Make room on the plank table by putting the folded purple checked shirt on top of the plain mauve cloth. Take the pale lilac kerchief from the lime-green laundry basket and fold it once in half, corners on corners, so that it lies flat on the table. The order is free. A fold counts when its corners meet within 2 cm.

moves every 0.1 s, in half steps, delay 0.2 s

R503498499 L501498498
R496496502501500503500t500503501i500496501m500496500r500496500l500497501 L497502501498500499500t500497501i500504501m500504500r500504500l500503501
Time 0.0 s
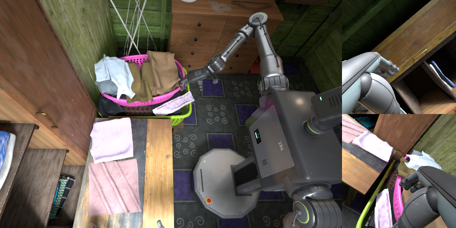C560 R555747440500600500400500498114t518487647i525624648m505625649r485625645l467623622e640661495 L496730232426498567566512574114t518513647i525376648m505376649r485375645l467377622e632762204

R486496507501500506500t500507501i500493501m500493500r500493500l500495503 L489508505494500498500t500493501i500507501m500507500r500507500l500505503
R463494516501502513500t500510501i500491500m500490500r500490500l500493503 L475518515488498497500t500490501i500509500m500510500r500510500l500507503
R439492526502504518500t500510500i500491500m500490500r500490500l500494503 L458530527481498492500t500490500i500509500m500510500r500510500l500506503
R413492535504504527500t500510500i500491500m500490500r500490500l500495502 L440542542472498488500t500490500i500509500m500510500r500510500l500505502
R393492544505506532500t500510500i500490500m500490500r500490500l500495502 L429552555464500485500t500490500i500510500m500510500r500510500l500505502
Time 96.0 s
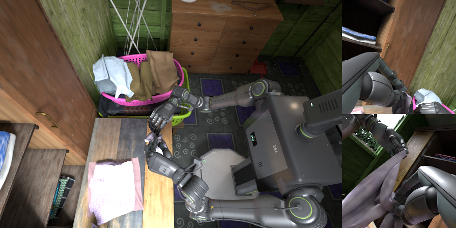C560 R501721347459567438463426444000t518551646i525568649m505568649r485564645l467566630e583765420 L500686320482547587595530503000t516451649i526440649m504439649r485442645l467440630e558750260

hold
hold
hold
hold
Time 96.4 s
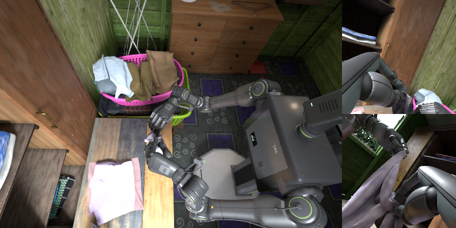C560 R501721347459567438463426444000t518551646i525568649m505568649r485564645l467566630e583765420 L500686320482547587595530503000t516451649i526440649m504439649r485442645l467440630e558750260

hold
hold
hold
hold
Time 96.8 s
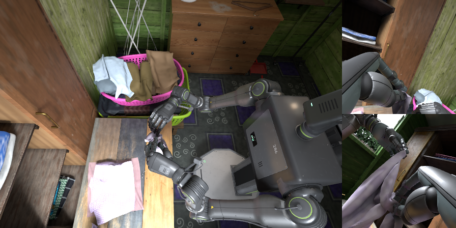C560 R501721347459567438463426444000t518551646i525568649m505568649r485564645l467566630e583765421 L500686320482547587595530503000t516451649i526440649m504439649r485442645l467440630e558750260

hold
hold
Rt501508497r500501500l500501500
Rt501498500i499501500m500504500r500508501l499507501
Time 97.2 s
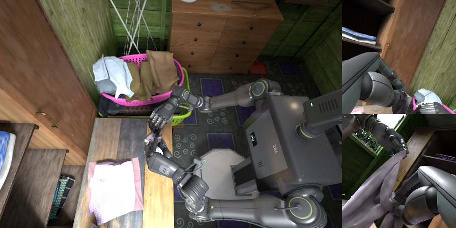C560 R501721347459567438463426444000t518551646i525568649m505568649r485564645l467566630e583765421 L500686320482547587595530503000t516451649i526440649m504439649r485442645l467440630e558750260

R503500499t500482502i500513500m500513500r500516501l499515501
Rt500472502i500516500m500515500r500520500l499521500
Rt500476502i500518501m500514501r501513499l501514500
Rm500510501r500510499l502510499
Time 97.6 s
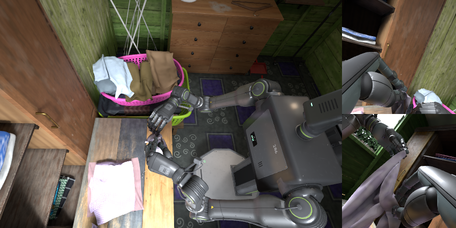C560 R501721347459567438463426444027t518535647i525579649m505579648r485579646l466582631e583765421 L500686320482547587595530503000t516451649i526440649m504439649r485442645l467440630e558750260

Ri500505500r500506500l501506499
hold
Rt500499500
hold
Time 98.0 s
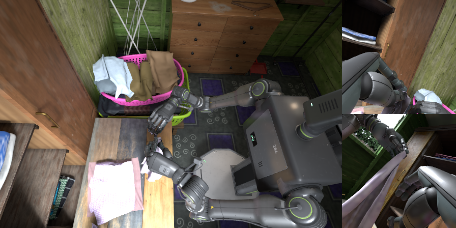C560 R501722347459567438463426444049t518522648i525589649m505589649r485590645l467592630e583765421 L500686320482547587595530503000t516451649i526440649m504439649r485442645l467440630e558750260

hold
hold
R503500499
R504502501
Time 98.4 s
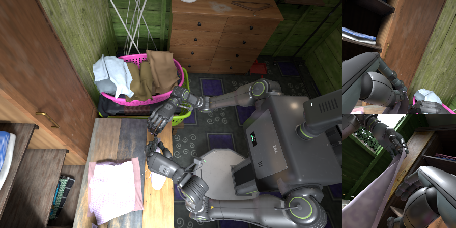C560 R501722347459567438463426444050t518522648i525589649m505589649r485590645l467593630e583765421 L500686320482547587595530503000t516451649i526440649m504439649r485442645l467440630e558750260

R503504502
R505506503
R506506506
R508508513
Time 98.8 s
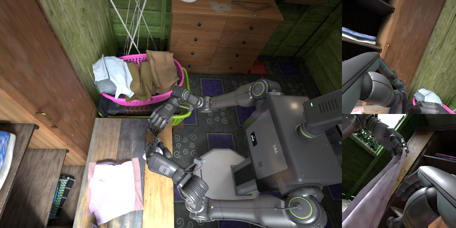C560 R501722348459567438463426444050t518522648i525589649m505589649r485590645l467593630e584765421 L500686320482547587595530503000t516451649i526440649m504439649r485442645l467440630e558750260

R511510522
R517514536
R520520545497502498500
R521528551493506493500
